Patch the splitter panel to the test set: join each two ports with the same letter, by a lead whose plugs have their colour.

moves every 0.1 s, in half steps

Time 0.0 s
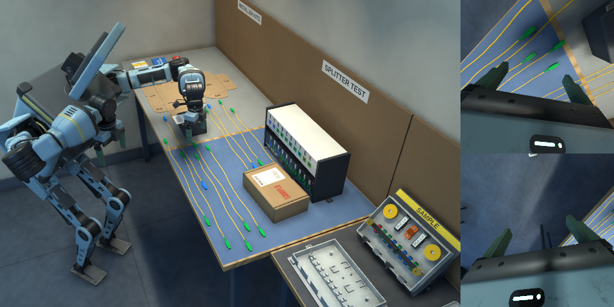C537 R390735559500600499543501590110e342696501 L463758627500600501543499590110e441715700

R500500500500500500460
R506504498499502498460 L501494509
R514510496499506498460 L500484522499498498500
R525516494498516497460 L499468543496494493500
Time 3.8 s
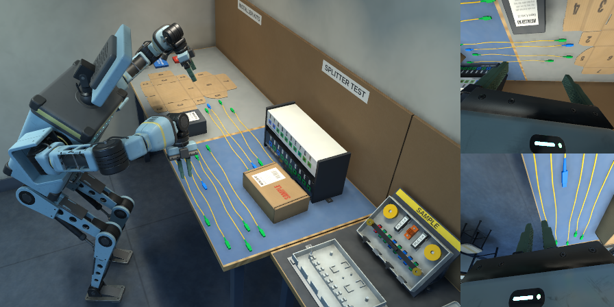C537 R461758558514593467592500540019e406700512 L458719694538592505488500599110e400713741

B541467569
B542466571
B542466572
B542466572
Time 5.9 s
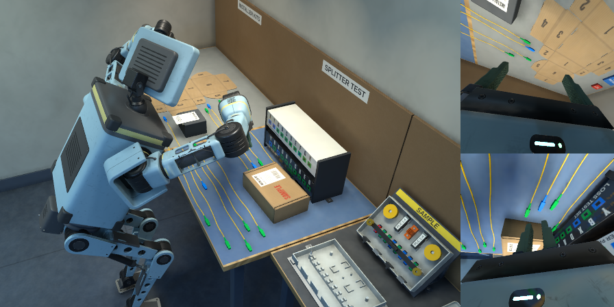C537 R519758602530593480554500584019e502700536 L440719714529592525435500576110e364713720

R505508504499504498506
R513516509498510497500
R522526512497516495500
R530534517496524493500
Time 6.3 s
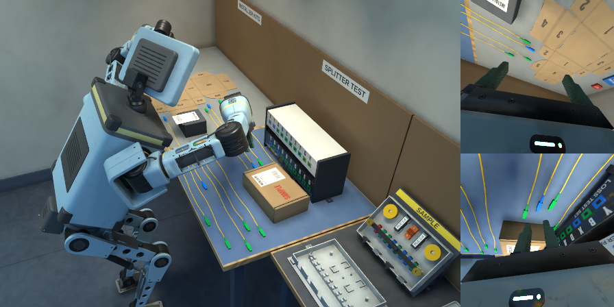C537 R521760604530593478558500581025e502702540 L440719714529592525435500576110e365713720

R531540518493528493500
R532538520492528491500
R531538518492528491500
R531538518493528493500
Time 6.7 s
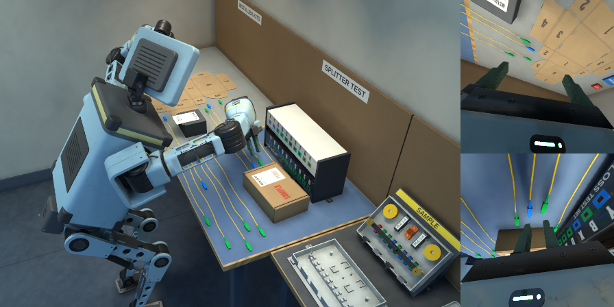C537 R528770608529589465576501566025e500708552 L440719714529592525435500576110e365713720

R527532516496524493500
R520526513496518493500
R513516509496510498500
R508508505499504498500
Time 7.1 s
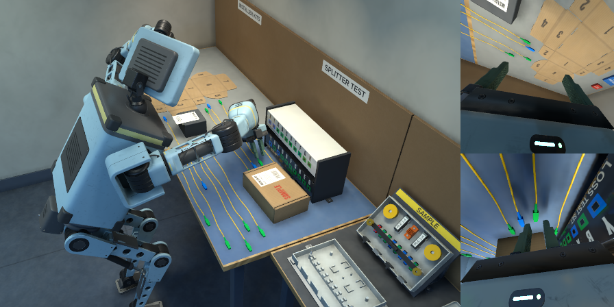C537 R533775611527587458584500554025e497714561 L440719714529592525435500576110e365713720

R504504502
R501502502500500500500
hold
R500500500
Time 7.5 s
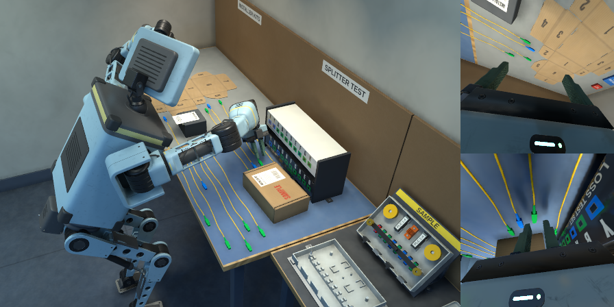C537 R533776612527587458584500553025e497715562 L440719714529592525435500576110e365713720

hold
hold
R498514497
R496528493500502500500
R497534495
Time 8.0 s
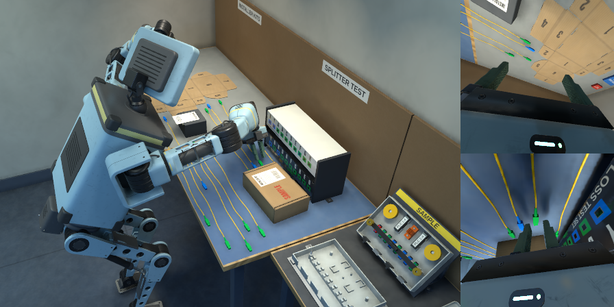C537 R533779611526587458585500553025e498716561 L440719714529592525435500576110e365713720

R501530497
R499520498
R500510500
hold
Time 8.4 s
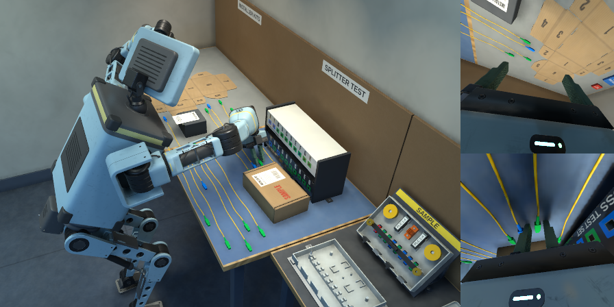C537 R533783610526587457585500553025e498719562 L440719714529592525435500576110e365713720

hold
R500504500500500500475
hold
hold
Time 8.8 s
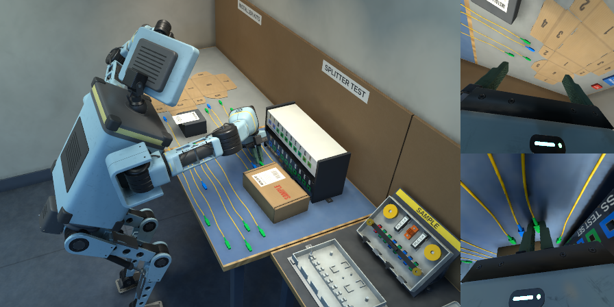C537 R532783610526586457585500553011e498719562 L440719714529592525435500576110e365713720

hold
hold
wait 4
R501498502502494499500
R502494503502488499500
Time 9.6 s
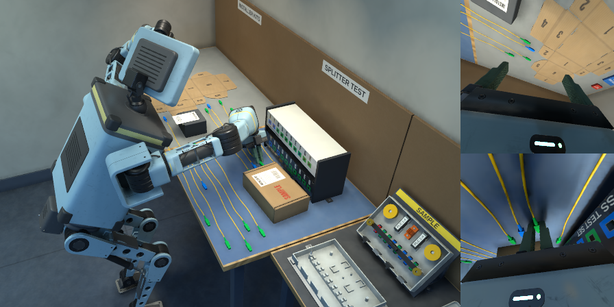C537 R532783611527587458584500554011e498718561 L440719714529592525435500576110e365713720

R502488503500478500500
R502486506500470500500
R500488507500466500500
R502488506500464500500
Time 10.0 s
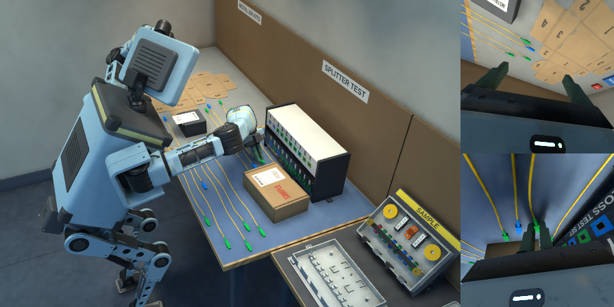C537 R533781612534587463574500568011e499715558 L440719714529592525435500576110e365713720

R502488506500464500500
R500488507500466500500
R502488506500466500500
R502488506500464500500
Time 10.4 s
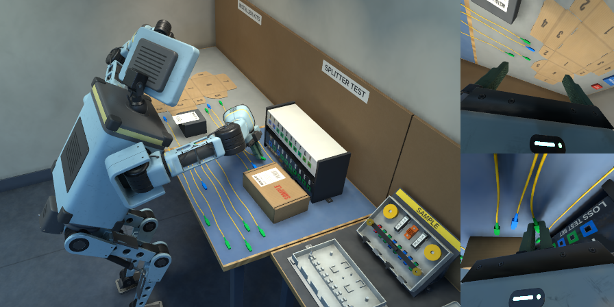C537 R533778613544587475550499586011e501711553 L440719714529592525435500576110e365713720

R502490506500464500500
R502488506500464500500
R502488506500466500500
R502488506500466500500e504484476
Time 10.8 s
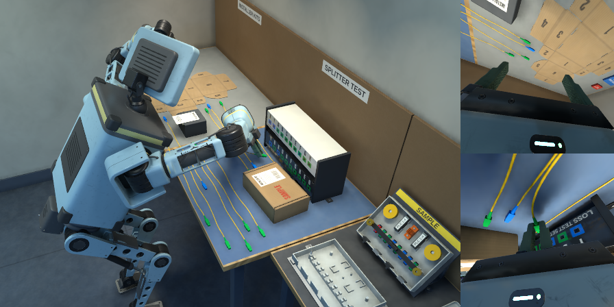C537 R534775614549586488525499597011e502709547 L440719714529592525435500576110e365713720

R503490508500464500500
R504490507500464500500
R506492506500464500500
R509492506500464500500
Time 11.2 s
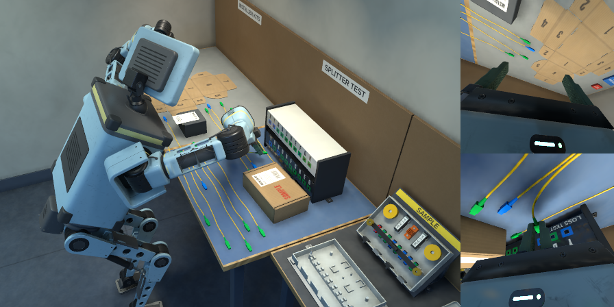C537 R534773616550586501498499600011e503707541 L440719714529592525435500576110e364713720

R509494506501466502500
R510496508500466500500
R510498505500468500500
R509500504500472500500
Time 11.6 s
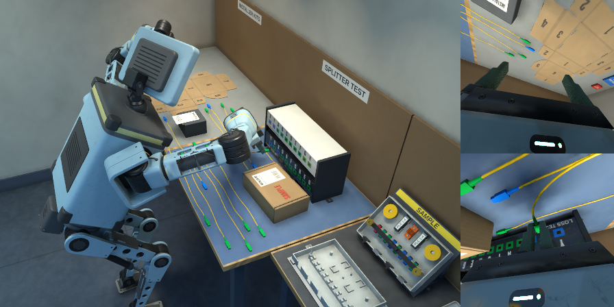C537 R537772617548587514473499596011e505707535 L440719714529592525435500576110e364713720

R507500503500478500500
R505500504500484500500
R504500502
R504500502
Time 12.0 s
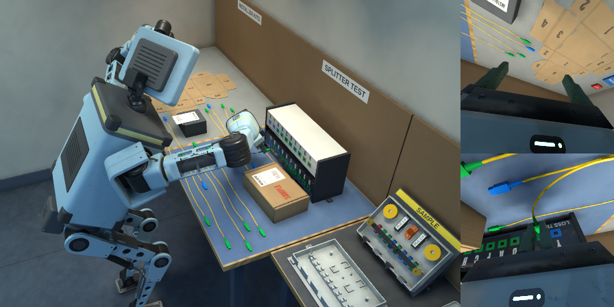C537 R538772618546587520462499592011e505708532 L440719714529592525435500576110e364713720

R503500501500500500500
hold
hold
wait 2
R513498506
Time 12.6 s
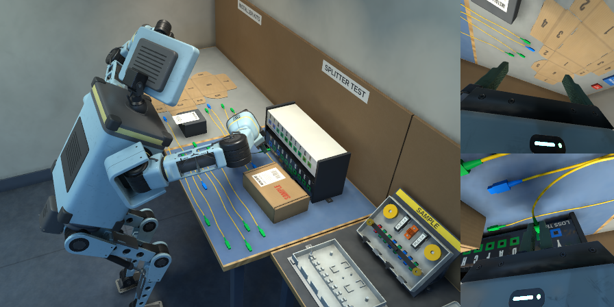C537 R538772618546587520461499592011e505708532 L440719714529592525435500576110e364713720

R524496511499502503500
R524496511
R517498508500500500500
R510500505
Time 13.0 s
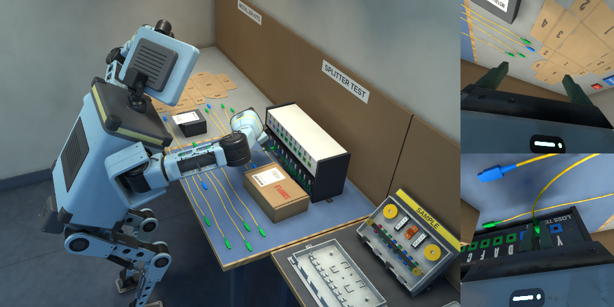C537 R542772620545587519462499593011e505709535 L440719714529592525435500576110e364713720

R509500504
hold
hold
hold
R510500501
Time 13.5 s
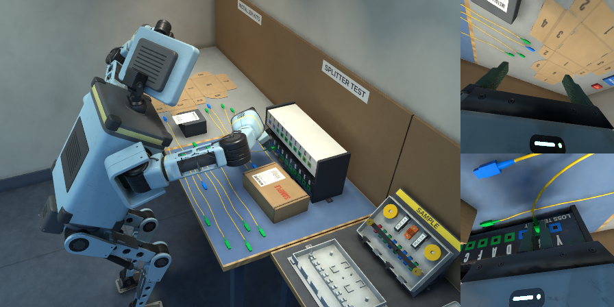C537 R543772621545587520462499592011e505710535 L440719714529592525435500576110e364713720

R514500503
R513500501
hold
hold
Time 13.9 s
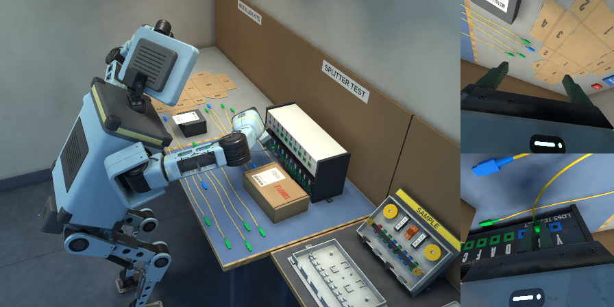C537 R544772621544588519462499592011e505710536 L440719714529592525435500576110e364713720

R517500504
R522498505
R521498503
hold
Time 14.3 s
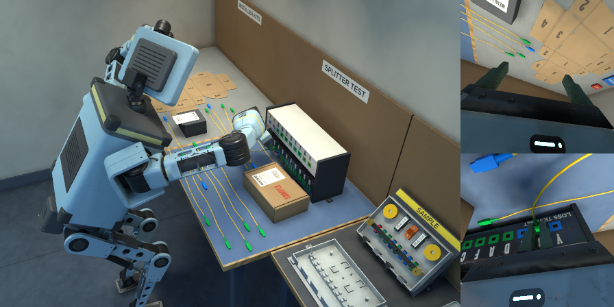C537 R545772621543588519461499592011e505710537 L440719714529592525435500576110e364713720

hold
hold
R513500501
R507500500
R503500501
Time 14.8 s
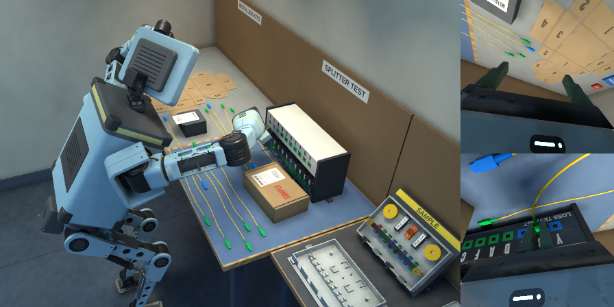C537 R545772621544588520462499592011e505710537 L440719714529592525435500576110e364713720

R497498499
hold
R497498499
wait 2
R497498499500500500510
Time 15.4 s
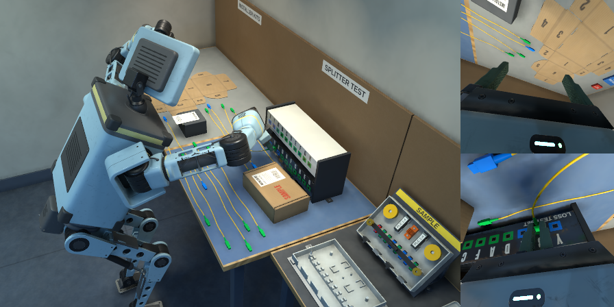C537 R545772621545587520462499592011e505710536 L440719714529592525435500576110e364713720

R497498499500500500508
hold
hold
R499500498
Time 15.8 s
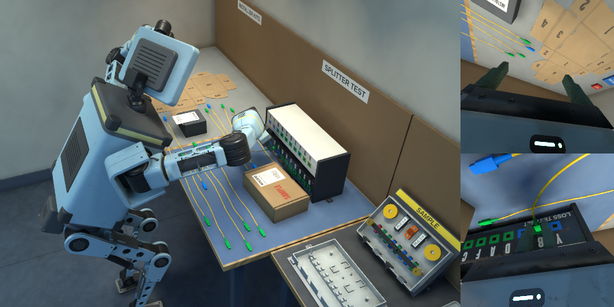C537 R544771621545587520462499592019e505710536 L440719714529592525435500576110e364713720

R496494498500506500500
R495486496500512500500
R491480496500522500500
R488478493500532500500e490476521
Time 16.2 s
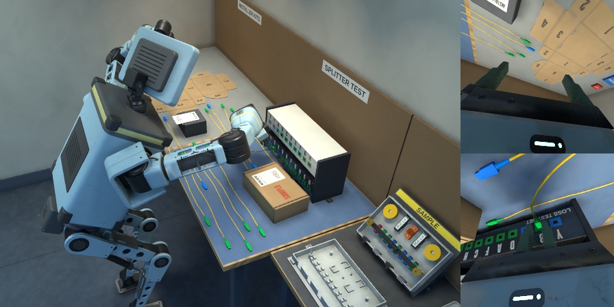C537 R543769620547587515471499596019e504708537 L440719714529592525435500576110e364713720

R485478491500536500500
R484480486500536500500
R483482485500536500500
R480486484500538500500
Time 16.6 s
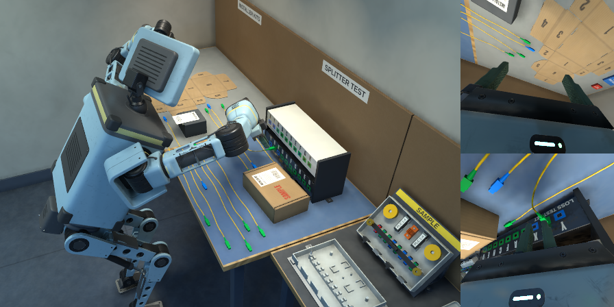C537 R539764617549587501501499600019e502703541 L440719714529592525435500576110e365713720

R479490482498538501500
R481494481498536501500
R480496480500536500500
R480500480499538498500
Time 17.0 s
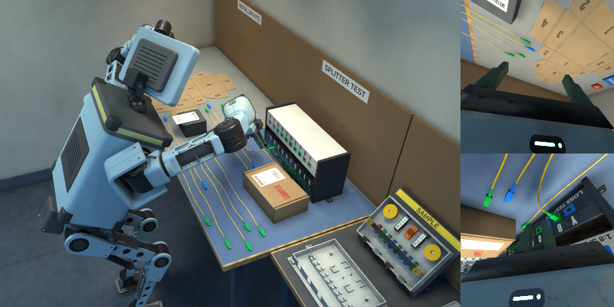C537 R535763613548587486529499596019e501702545 L440719714529592525435500576110e365713720

R480502480500538500500
R481506481500536500500
R481508481498536501500
R481512481498536501500
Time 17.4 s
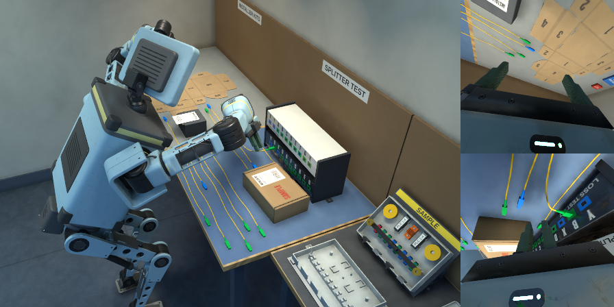C537 R531764609542587473554500584019e500702548 L440719714529592525435500576110e365713720

R483514480500538500500e497504514
R484516482500538500500e496504517
R486518485500536500500
R487522487500536500500
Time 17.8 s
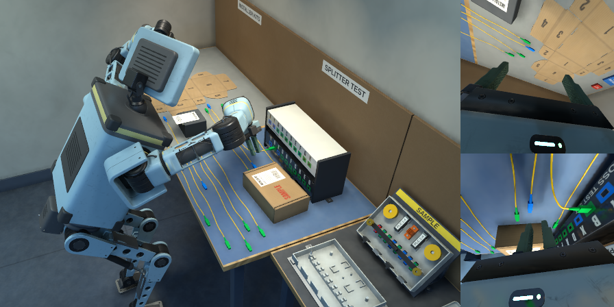C537 R527768605533587463575500566019e499704551 L440719714529592525435500576110e365713720

R490524488500536500500
R492526491500536500500
R494524494500532500500
R496520498498524501500
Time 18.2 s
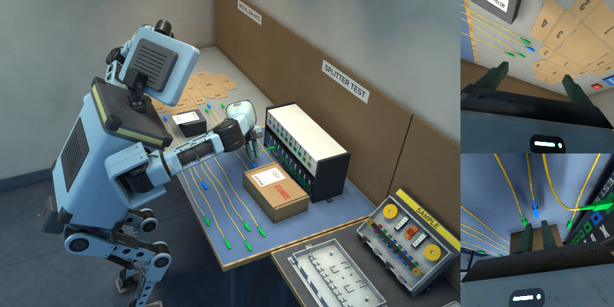C537 R526773604523587455589500545019e500708554 L440719714529592525435500576110e365713720

R499514498500514500500
R499512498500506500500
hold
hold
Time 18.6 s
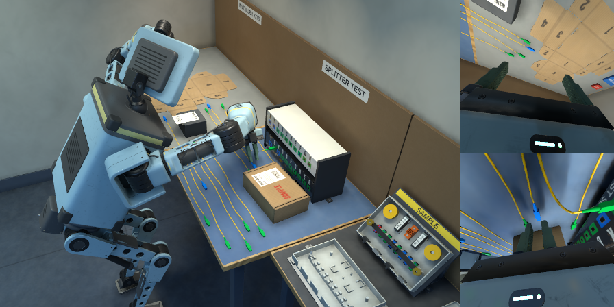C537 R525775603520586454591500541019e500710555 L440719714529592525435500576110e365713720

hold
R501512502
R503524501500502500500
R503532501
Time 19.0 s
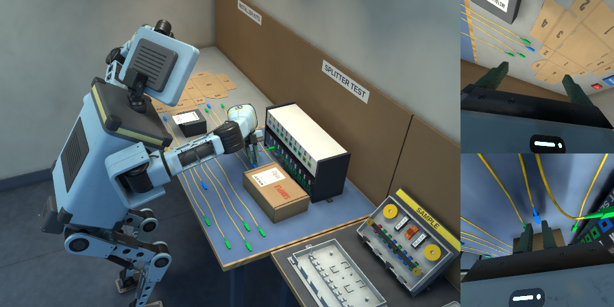C537 R526778603520586454592500540019e500712556 L440719714529592525435500576110e365713720

R503532501500502500500
R502528499502502499500
R502522499
R500514500
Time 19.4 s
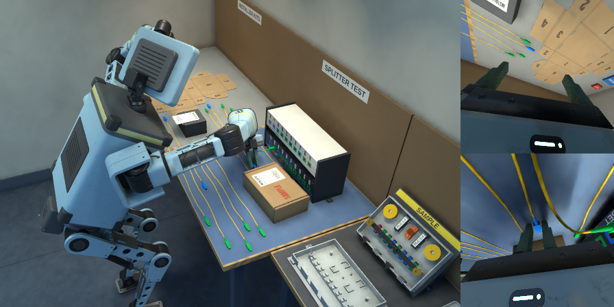C537 R526783603520587454592500539019e500715556 L440719714529592525435500576110e365713720

R500510500
R500510500501500502481
hold
hold
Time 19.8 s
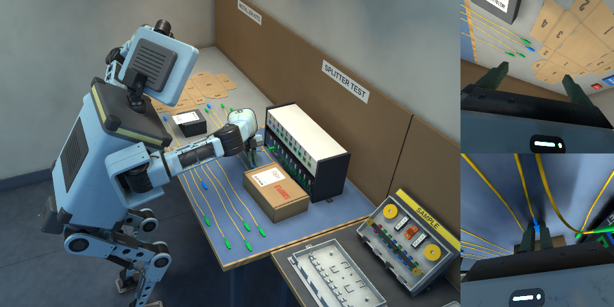C537 R525783603519587454592500539011e500715556 L440719714529592525435500576110e365713720

hold
hold
hold
R503498505502494499500
R500484507502488499500
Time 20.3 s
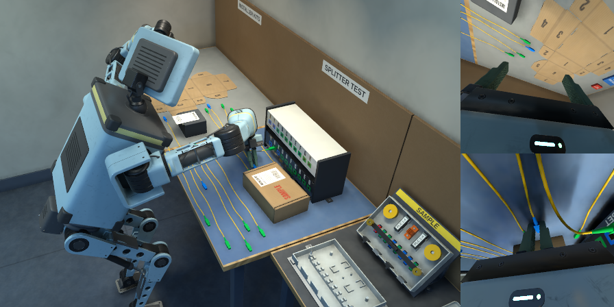C537 R526782604521587455591500542011e500715556 L440719714529592525435500576110e365713720

R498474511500478500500
R496472512500470500500
R498472515500464500500
R499474517500464500500
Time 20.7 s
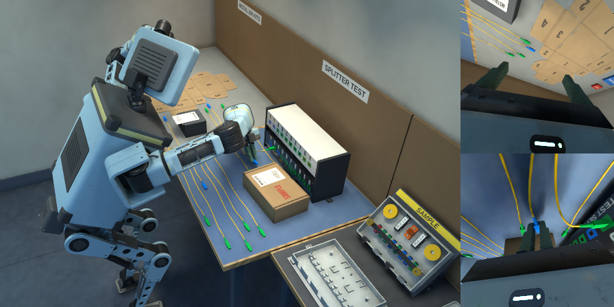C537 R525777607530587461579500561011e500710554 L440719714529592525435500576110e365713720

R499474517500464500500
R499474517500464500500
R499474517500464500500
R500476519500464500500
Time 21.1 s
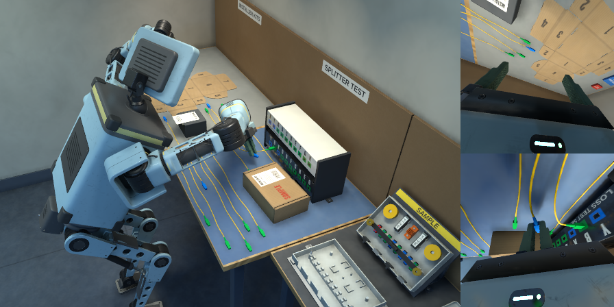C537 R525771610540587470560500580011e500706552 L440719714529592525435500576110e365713720

R501478521500464500500
R504478521500464500500e497478488
R505480523500462500500
R508484523500462500500
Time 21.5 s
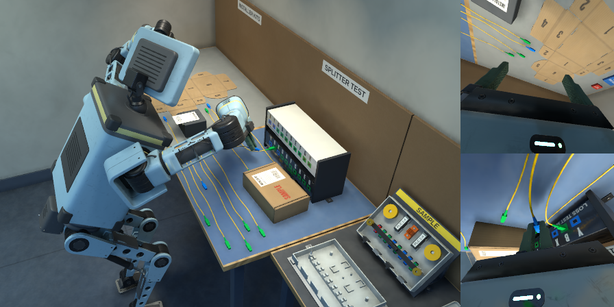C537 R526766615547587483535500594011e499702550 L440719714529592525435500576110e365713720

R509488525503464501500
R512492526503464501500
R513496525500464500500
R515504524500464500500
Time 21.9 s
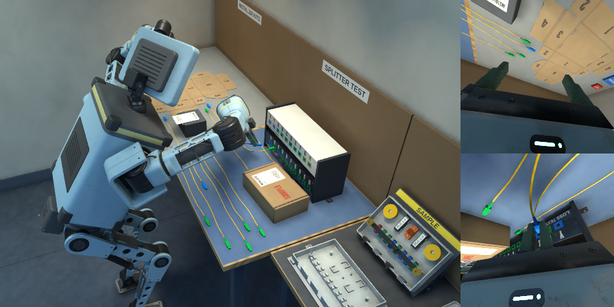C537 R529765621549587497508499600011e500702547 L440719714529592525435500576110e365713720

R518510521500464500500
R519514519500464500500
R520516516500464500500
R518518513500464500500
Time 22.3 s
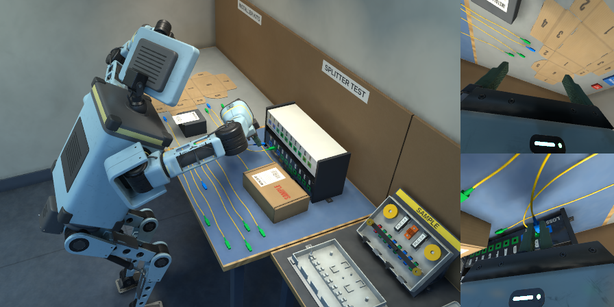C537 R533768625548587510481499598011e502705544 L440719714529592525435500576110e365713720

R516516511502466499500
R515514509502472499500
R514512507500480500500
R513508506500486500500
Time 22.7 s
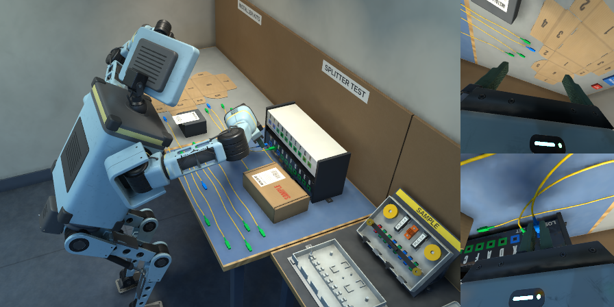C537 R536771627545587519463499593011e504708541 L440719714529592525435500576110e365713720

R510504505500492500500
R507502503
hold
hold
R500500500
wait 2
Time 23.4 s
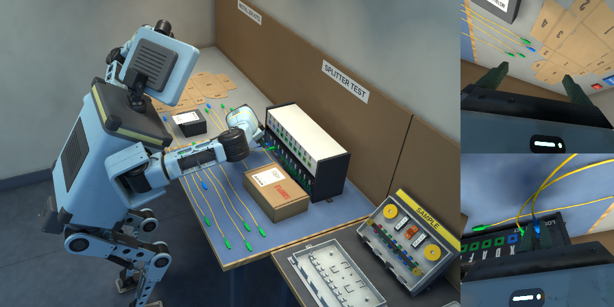C537 R537772627545587520460499592011e504709541 L440719714529592525435500576110e365713720

R503500505
R507500507498500501500
R510500508
R510500505
